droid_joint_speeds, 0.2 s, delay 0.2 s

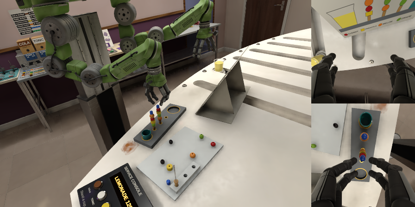R joints -28 -29 83 60 116 153 -43, 408 -25 148, 0 0 -100, -99 -12 0, 27, tips 19 -21 146, 18 21 146, -18 21 146, -18 -21 146. L joints 34 -6 93 32 75 -164 115, 447 442 241, 0 0 -100, -28 -96 0, 126, tips 18 74 147, 18 -74 147, -18 -74 147, -18 74 147. Torso joints 836. Base. Camera 881 -604 595, -55 65 -52, 80 58 -14

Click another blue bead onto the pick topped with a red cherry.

[0.00, 0.03, -0.12, 0.07, 0.07, -0.08, 0.07, 0.80, 0.000, 0.000, 0.000, 0.000, 0.000, 0.000, 0.000, 0.000, 0.000, 0.000, 0.000, 0.000, 0.00, 0.00, 0.00, 0.00, 0.00, 0.00, 0.00, 0.00, 0.000, 0.000, 0.000, 0.000, 0.000, 0.000, 0.000, 0.000, 0.000, 0.000, 0.000, 0.000, 0.000, 0.000, 0.000, 0.00]
